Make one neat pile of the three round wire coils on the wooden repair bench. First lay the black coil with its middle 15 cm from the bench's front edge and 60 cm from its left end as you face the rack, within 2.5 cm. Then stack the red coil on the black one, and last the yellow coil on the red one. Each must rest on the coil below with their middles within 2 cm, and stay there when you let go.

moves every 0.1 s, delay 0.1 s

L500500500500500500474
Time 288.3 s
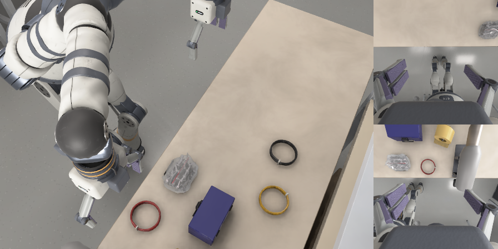C558 R464656310500600500449500414120e452607376 L512654409500600500449500414120e513612474

L503502497
L508506493499501499500
L517513484498502497500
L526520476497503495500
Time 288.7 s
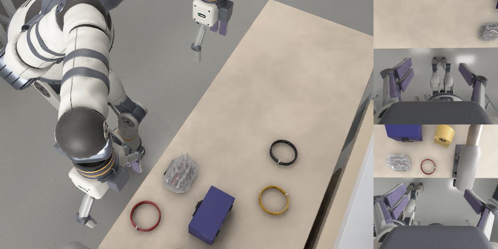C558 R464656310500600500449500414120e452607376 L517657404502600498448500415094e513613472

L532525470495504493500
L536528467493505490500e507518484
L537529466492506489500
L537530466491507488500
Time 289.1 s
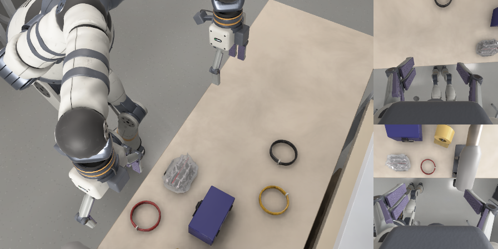C558 R464656310500600500449500414120e452607376 L529667393512599491443500418094e515619465

L537530466490508487500
L536529467490508486500
L536529467490507486500e506521489
L537530466490507486500e506525487
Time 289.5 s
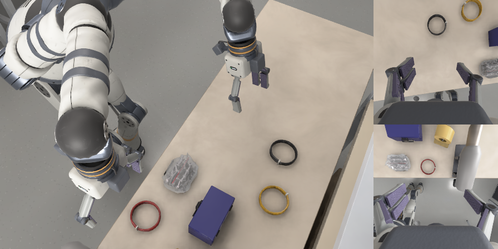C558 R464656310500600500449500414120e452607376 L546680378529593476433502425094e517627460

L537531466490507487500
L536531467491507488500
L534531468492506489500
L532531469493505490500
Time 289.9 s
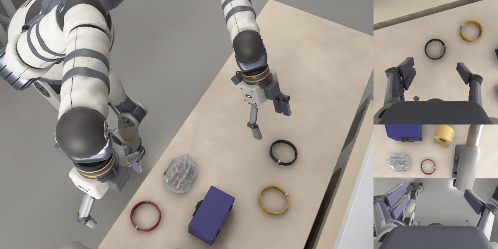C558 R464656310500600500449500414120e452607376 L558691367538586465428504431094e518638452

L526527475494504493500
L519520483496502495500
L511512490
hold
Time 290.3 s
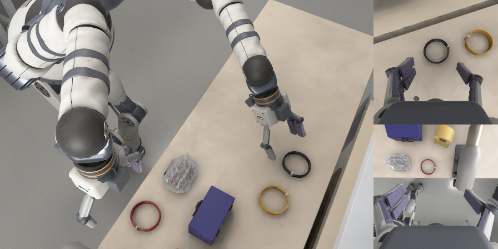C558 R464656310500600500449500414120e452607376 L566700360542581460426506433094e515647445

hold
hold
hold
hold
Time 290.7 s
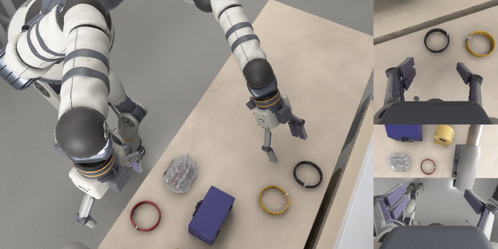C558 R464656310500600500449500414120e452607376 L566700359543581460426506433094e515647444

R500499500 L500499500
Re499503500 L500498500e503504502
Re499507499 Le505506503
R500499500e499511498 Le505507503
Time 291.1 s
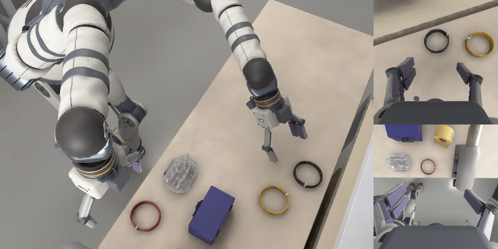C558 R464656310500600500449500414120e452608376 L566700359543581460426506433094e516648445

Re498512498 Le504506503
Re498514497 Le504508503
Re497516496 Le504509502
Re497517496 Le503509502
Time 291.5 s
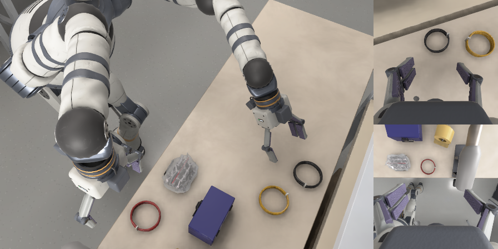C558 R464656310500600500449500414120e451613375 L566700359543581460426506433094e518651446

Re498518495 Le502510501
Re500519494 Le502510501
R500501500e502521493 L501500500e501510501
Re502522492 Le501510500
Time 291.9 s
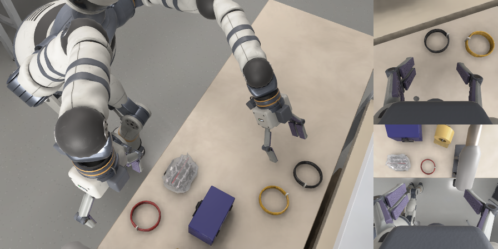C558 R464656310500600500449500414120e451621373 L567700360543581459426506433094e518655446

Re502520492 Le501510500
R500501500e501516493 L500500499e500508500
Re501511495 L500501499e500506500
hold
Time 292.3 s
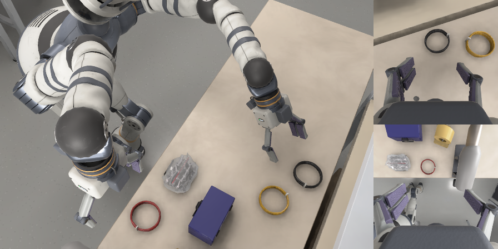C558 R464656310500600500449500414120e452628370 L567700359543581459426506433094e518659446

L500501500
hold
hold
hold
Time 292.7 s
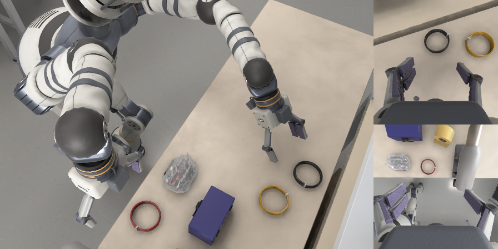C558 R464656310500600500449500414120e452628370 L567700359543581459426506433094e518659446

hold
L501494499499500499500
L503487496498500498500
L509482488495500495500
L515484479492499492500
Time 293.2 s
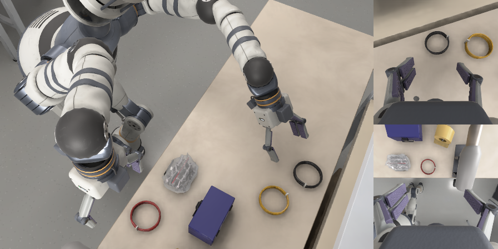C558 R464656310500600500449500414120e452628370 L568696357545578457426506433094e517658445

L519497475490498490500
L520511475490498489500
L517517481492499491500
L511515488495500495500
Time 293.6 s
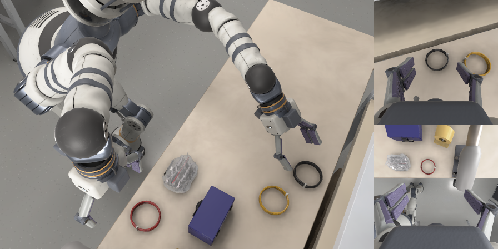C558 R464656310500600500449500414120e452628370 L576698348556566450428507431094e514664438

L505509495
hold
hold
hold
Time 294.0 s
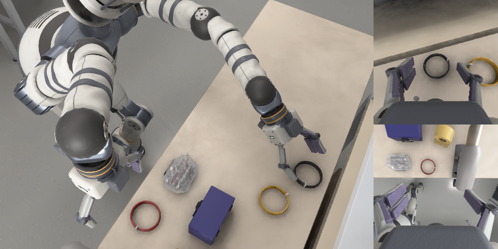C558 R464656310500600500449500414120e452628370 L577700347557564448428507430094e514665437

L503505496499500498500
L506510493498500497500
L508514490497500497500
L508514490497500497500
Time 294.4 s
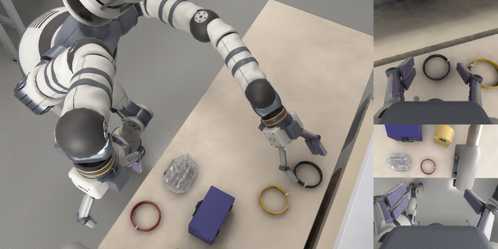C558 R464656310500600500449500414120e452628370 L579703345558561447429508430094e512669435

L507510493497500497500
L504506496
L502503498
hold
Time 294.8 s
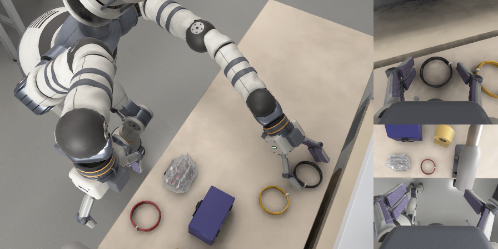C558 R464656310500600500449500414120e452628370 L581706343560559445429508430094e510673432

hold
L500500500500500500471
hold
hold
hold
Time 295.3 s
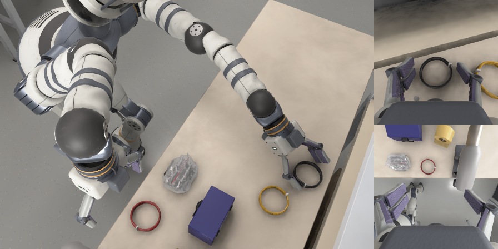C558 R464656310500600500449500414120e452628370 L581706343560558445429508430093e510673431

hold
hold
L500500500
L499493501
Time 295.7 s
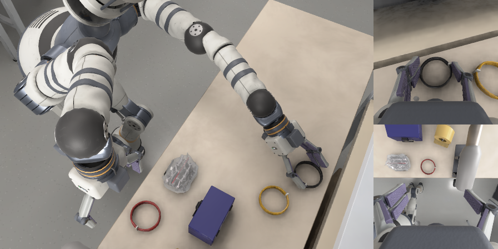C558 R464656310500600500449500414120e452628370 L581706343560558445429508430071e510673431

L498486502500500500492
L497480503
L496482504
L497488502
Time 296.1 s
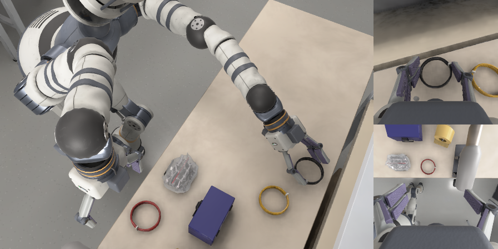C558 R464656310500600500449500414120e452628370 L579700344560558445429508430071e512668434

hold
L500500500
hold
hold
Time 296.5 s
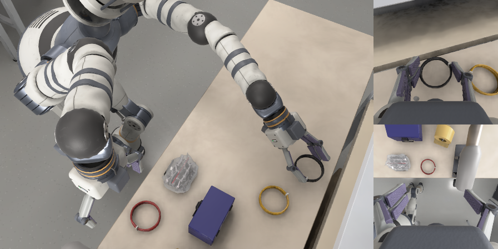C558 R464656310500600500449500414120e452628370 L579698344560558445429508430071e512667435

hold
hold
L495496504e508494512
L488491509500501500500e516485523
L476488518500502500500
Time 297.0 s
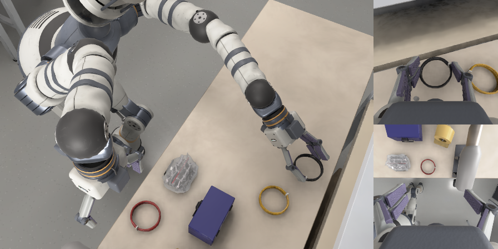C558 R464656310500600500449500414120e451629369 L577697346560558445429508430071e515665439

L465488526500504500500
L457495532500505501500
L454499533501506502500e512475545
L453503533501507502500e510484540
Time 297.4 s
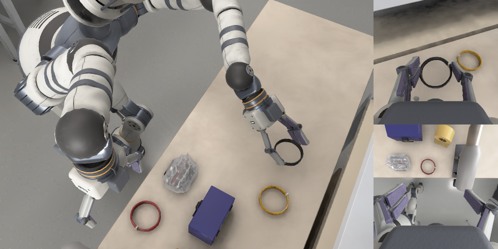C558 R464656310500600500449500414120e451628369 L561694357557557441425508435071e521652457

L453506532501507501500e507487537
L453510532501506501500e505490532
L455514531501506501500e505497526
L463517526
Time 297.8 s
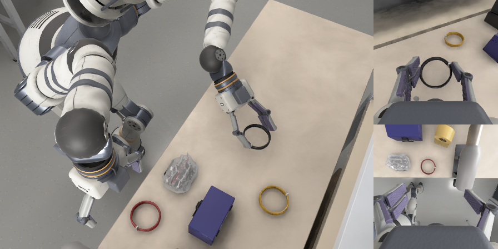C558 R464656310500600500449500414120e451628369 L542698369551558436419507442071e524648471

L473518519501503501500
L484518510
L493516504
L499511501
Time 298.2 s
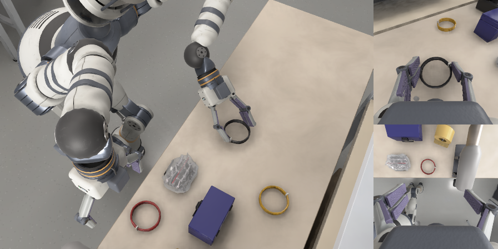C558 R464656310500600500449500414120e451628370 L535704374549558435418507444071e525650473

L500508500500500500523
hold
hold
hold
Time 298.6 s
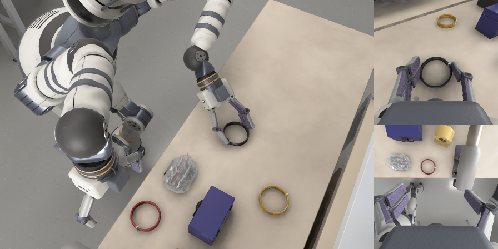C558 R464656310500600500449500414120e451628370 L535706374549558435418507444082e526651473

hold
hold
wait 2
R502507501500500500474 L498494503
R504515502500499499500 L497487507
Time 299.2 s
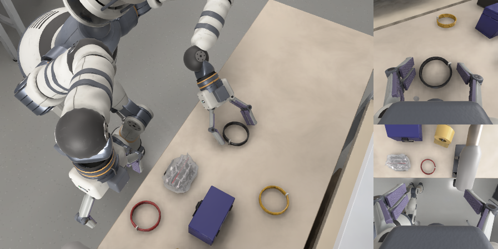C558 R465658310500600500449500414120e452629370 L534705375549558435418507444094e526651473

R507528503499496498500 L495476515e497488518
R509538504499494497500 L495468522e500494528
R510546505499492497500 L498464530e503502537
R511549506498491496500e517514519 L501465536e503507542
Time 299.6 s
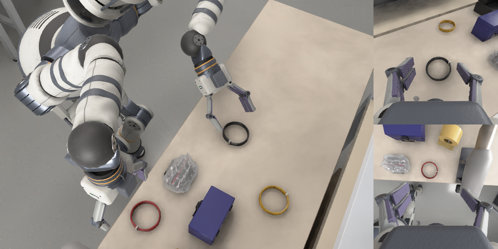C558 R468671312504600499456501410093e457632377 L533694383549558435418507444094e525649484

R511550506498490495500e514512518 L504467540e501509545
R511550506498490495500e505503515 L507469542e499513545
R511548505498491496500e498496510 L510471543e496513546
R510543505498492496500e497496506 L511475544e494516544
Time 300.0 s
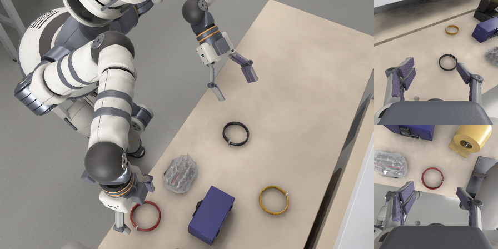C558 R472692314511599498469502405094e460634382 L535681400549558435418507444094e525653502

R507532504e499499502 L512477545e491515544
R505521502499497499500 L514479545e489517541
R503510501 L514481544e488518536
L514484542
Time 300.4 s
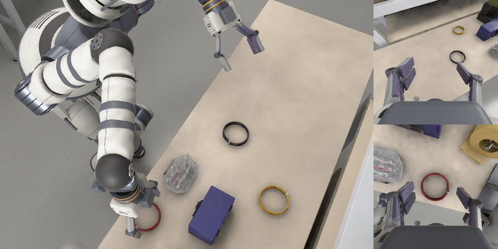C558 R474702315513599498474501403094e460634383 L540672418549558435417507444094e520660519

L512488532
L508492521
L504496510
L502499504
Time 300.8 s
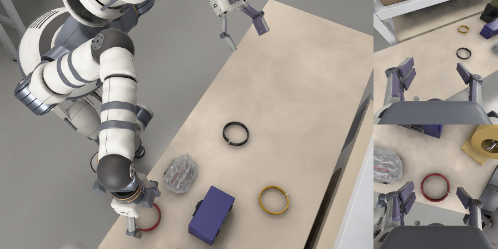C558 R474702315513599497474501403094e460635383 L543669428549558435418507444094e516663526

hold
hold
hold
R500505500 L500500500
R501510500
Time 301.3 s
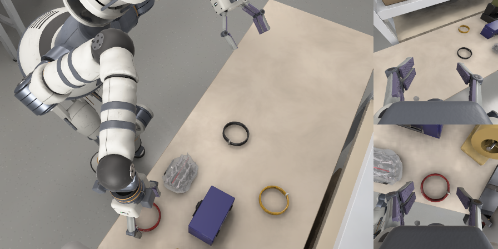C558 R474702315513599497474501403094e461635383 L543669428549558435418507444094e516663527

R501513500
R501512500
R500508500
R500505500
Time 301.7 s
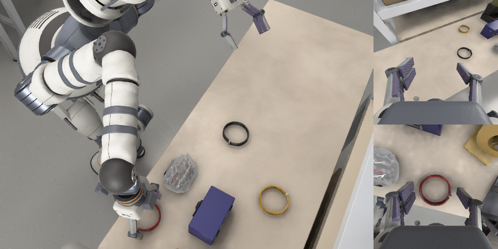C558 R475707315513599497474501404094e462636382 L543669428549558435418507444094e516663527

R500503500
hold
hold
R500500500500500500471
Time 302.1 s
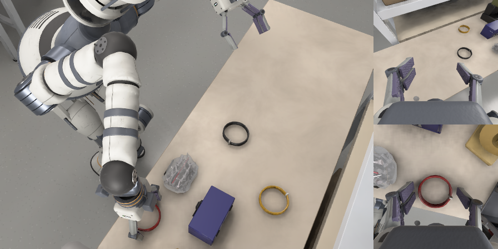C558 R475708315513599497474501404094e462636382 L543669428549558435418507444094e516663527

hold
hold
hold
hold
hold
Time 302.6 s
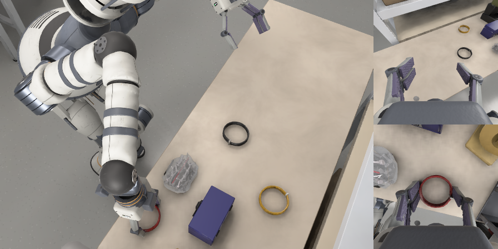C558 R475707315513599498474501404072e462636382 L543669428549558435418507444094e516663527

R500500500
R500493500
R499485500500500500490
R499480500
R499481500
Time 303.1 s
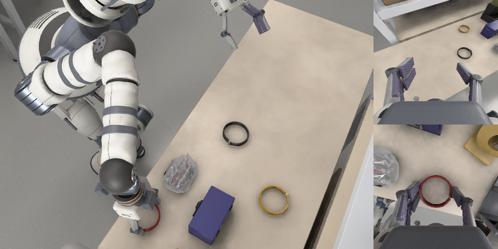C558 R475704315513599497474501403072e460634383 L543669428549558435418507444094e516663527

R499488500
hold
hold
hold
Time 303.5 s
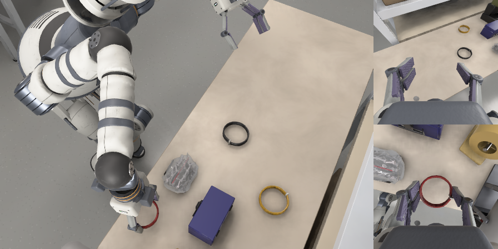C558 R474700315513599498474501404071e459633383 L543669428549558435418507444094e516663527

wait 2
R505494498
R512486495500499500500
R525475495500497500500
R536470497500495500500e501503491
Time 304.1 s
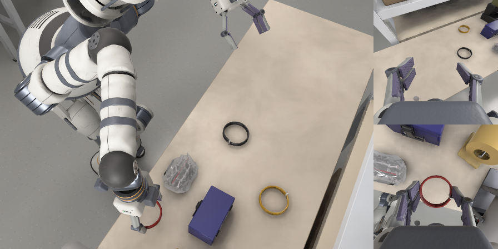C558 R479694314513599498475501403071e459633381 L543669428549558435418507444094e516663527

R546470506500493499500e503506494
R550476515499491499500
R552483524500490499500
R551489530500490499500
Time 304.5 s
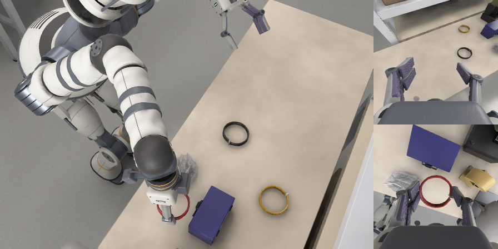C558 R498684319512599499486500401071e461636380 L543669428549558435418507444094e516663526

R548496536500490499500
R546501540500489500500
R544504543500488500500e504503506
R542507545500488500500e501500504
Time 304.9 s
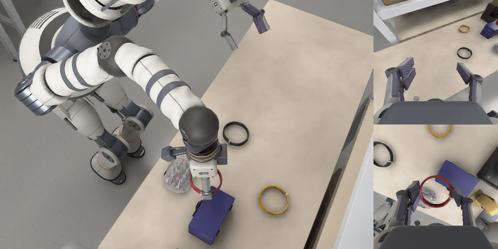C558 R516684334511599500501500400071e463639382 L543669428549558436418507444094e516663526

R538510547500489499500e501499504
R536513548501490499500e503505504
R532515550501490499500e503504504
R528518551500491499500e504503505
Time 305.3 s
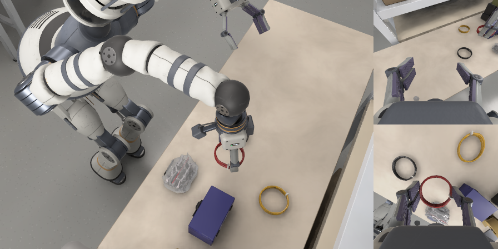C558 R530689353511599501515500401071e465640384 L543669428549558436418507444094e516663526

R521520551500492500500e500501508
R514520549501493500500e499498509
R506517539501495500500e495494508
R500513527e494492507
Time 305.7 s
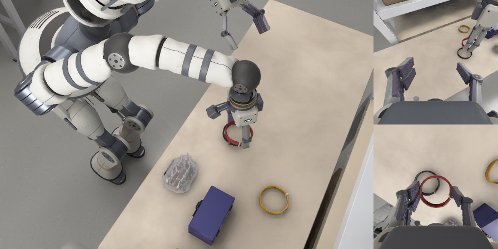C558 R536697372511599502524499403071e465640387 L543669428549558435418507444094e516663526

R498507514e496494503
R499502505501499500500
R500500500
hold
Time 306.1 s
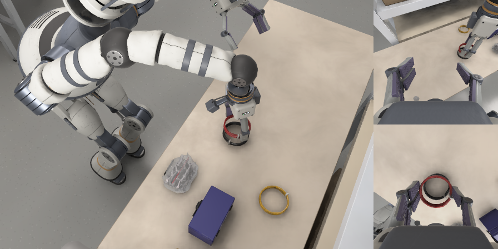C558 R536698375511599503526500403071e464638388 L543669428549558435418507444094e516663527

hold
R500505499499500500500
R500510498
R500512498e502502496
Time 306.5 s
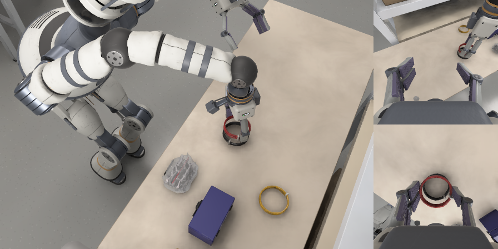C558 R536701375511599502526499403071e464638388 L543669428549558435418507444094e516663527

R500510499e502502495
R500507500500500501500e501502495
R500505500500500501522e501502496
Re500501497
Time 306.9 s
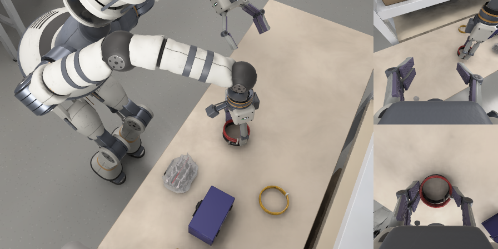C558 R536704375510599502526499403071e464639386 L543669428549558435418507444094e516663526

hold
hold
hold
hold
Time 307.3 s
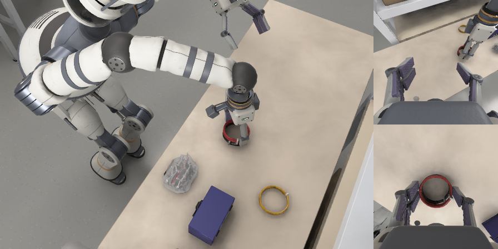C558 R536704375510599502526500403092e464639385 L543669428549558435418507444094e516663526

hold
hold
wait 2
R500492500
R500484499e496497493
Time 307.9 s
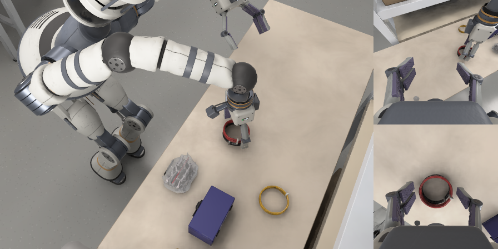C558 R536703375510599502526500403094e464639385 L543669428549558435418507444094e516663526

R502476491500503498500e496496485
R505474481500506496500e496498479
R510480470500510494500e496502478
R513488463500514491500
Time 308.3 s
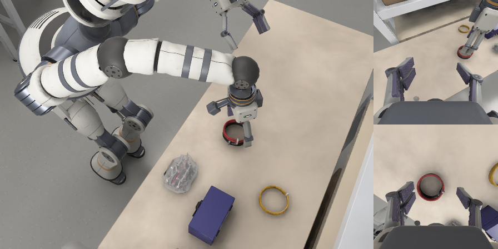C558 R538694368515599501518498402094e463639378 L543669428549558435418507444094e516663526

R514496463500516490500
R513499465500517490500
R512501467499517490500
R512502468499516489500
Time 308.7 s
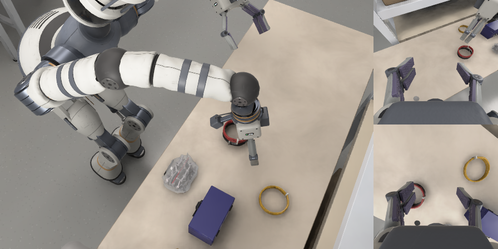C558 R543693354528596496495498400094e462639373 L543669428549558435418507444094e516663527

R512503469499516489500
R513504469500517489500
R513506467500517489500
R514507465499517489500
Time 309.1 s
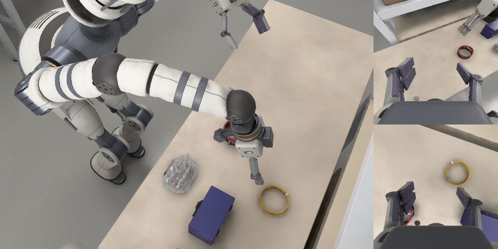C558 R548694341540591489472500404094e462640369 L543669428549558435418507444094e516663526

R515510464499516490500
R516513464499515490500
R513514471499511492500
R510512481499506495500
